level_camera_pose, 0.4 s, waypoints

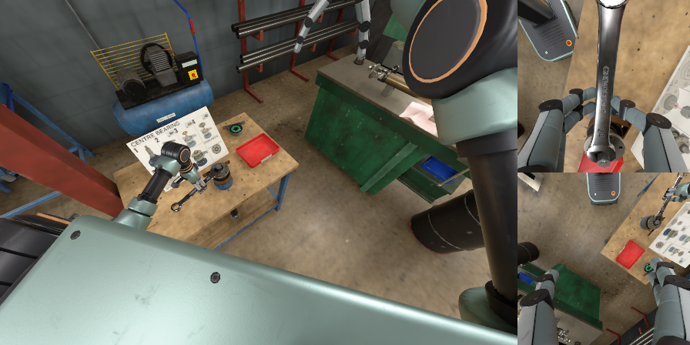R 168 183 473, 0 100 0, -97 0 24, 126, tips 0 -75 146, 12 74 147, -12 74 147. L -275 695 370, 3 100 -2, -80 4 60, 19, tips 0 18 144, 12 -17 146, -12 -18 146. Base. Camera 857, 0 84 54, 100 0 0
R542546368500600500403500524126t500500500i500500500m500500500 L431674342503600498420504560019t500500500i500500500m500500500 B500500500

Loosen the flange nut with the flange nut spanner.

L431673343501600498422502563004t500473486i500524489m500524490
